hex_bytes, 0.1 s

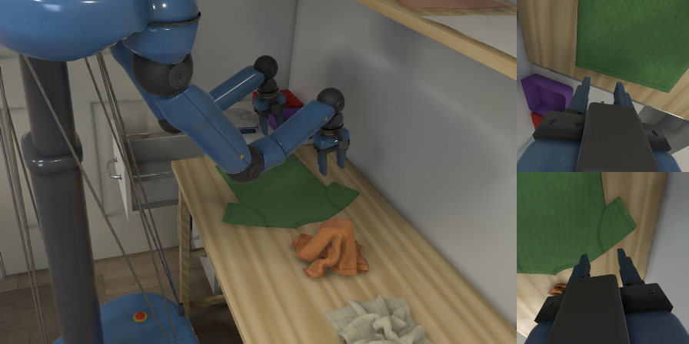R 276 755 1282, 18 98 10, 88 -20 42, 52. L 102 752 1502, 18 98 10, -88 20 -43, 45. Base. Camera 1665, 4 52 85, 100 -7 0

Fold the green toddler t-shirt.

80080080080080080073A80080080080080080085783E802803
